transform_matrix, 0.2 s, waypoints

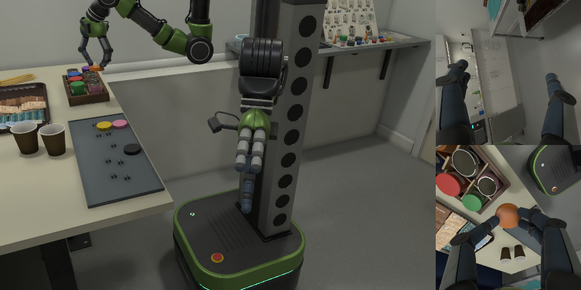R 442 -298 913, 5 13 -99, -81 59 4, 30, tips 0 -24 144, 12 23 147, -12 23 147. L 323 599 952, 48 75 -46, -25 -38 -89, 126, tips 0 75 145, 12 -74 147, -12 -74 147. Base. Camera 573 1020 1306, -36 -79 -50, -91 41 3
right matrix: -0.591 -0.805 0.046 0.442 -0.796 0.592 0.128 -0.298 -0.130 0.040 -0.991 0.913; gripper: 0.030; thumb: 0.000 -0.024 0.144; index: 0.012 0.023 0.147; middle: -0.012 0.023 0.147
left matrix: 0.840 -0.247 0.483 0.323 -0.542 -0.382 0.748 0.599 0.000 -0.890 -0.455 0.952; gripper: 0.126; thumb: 0.000 0.075 0.145; index: 0.012 -0.074 0.147; middle: -0.012 -0.074 0.147
base: 0.000 0.000 0.000

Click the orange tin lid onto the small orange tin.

right matrix: -0.641 -0.765 0.066 0.446 -0.754 0.643 0.131 -0.367 -0.142 0.034 -0.989 0.909; gripper: 0.015; thumb: 0.000 -0.001 0.135; index: 0.012 0.004 0.140; middle: -0.012 0.003 0.140
left matrix: 0.841 -0.247 0.482 0.323 -0.542 -0.383 0.748 0.599 0.000 -0.890 -0.456 0.952
